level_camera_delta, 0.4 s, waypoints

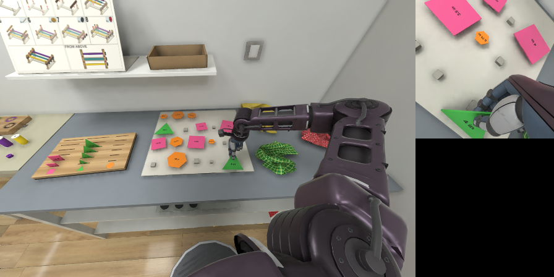R 109 498 356, 2 86 -51, -3 51 86, 0, tips 13 33 104, 20 44 105, 5 43 105, -9 34 53, -17 33 48. Base. Head -28 47. Camera 558, 0 73 68, 100 0 0

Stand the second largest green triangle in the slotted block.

R500496498500500500501t502515494i498493497m499493496r500500499l500500497 B500500500 E495501
